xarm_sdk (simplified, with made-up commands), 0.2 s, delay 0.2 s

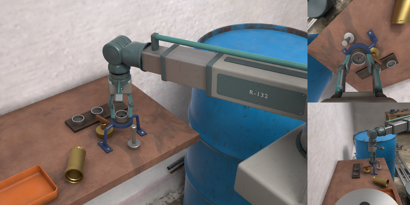R 635 214 114, 0 0 -100, 55 83 0, 42. Camera -279 803 929, 64 -50 -58, -61 -79 1
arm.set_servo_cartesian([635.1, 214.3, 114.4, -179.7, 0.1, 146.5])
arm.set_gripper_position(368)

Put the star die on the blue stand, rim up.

arm.set_servo_cartesian([635.1, 214.3, 106.9, -179.7, 0.1, 146.5])
arm.set_gripper_position(292)
